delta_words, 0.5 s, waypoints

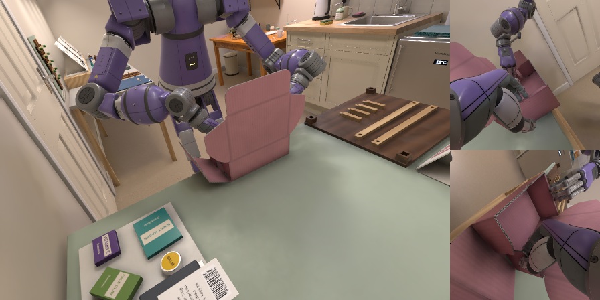R -63 424 579, 8 86 -51, 87 18 45, 0, tips 14 38 123, 20 52 124, 4 50 124, -12 47 120. L 131 396 738, -20 97 -12, 85 23 47, 47, tips 15 -16 124, 21 -78 125, 4 -78 124, -13 -78 121. Base. Camera 1261, -8 56 83, 99 14 0

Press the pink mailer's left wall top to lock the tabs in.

R right 2 up 1 near 1 tipaway 1t499525488i500483491m501495498r500497498 L up 20 away 2 tipaway 1 tipright 1 close 1t500500500i499501500m500501502r500500500 B500500500
